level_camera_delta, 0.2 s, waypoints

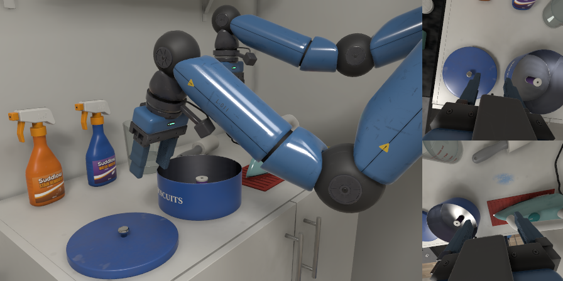R 39 164 927, 0 100 0, 65 0 76, 94. L -118 221 632, -28 93 25, 65 -1 76, 53. Camera 1217, 0 26 96, 100 1 0

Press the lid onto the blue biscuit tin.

R500500500 L474507462498499498500
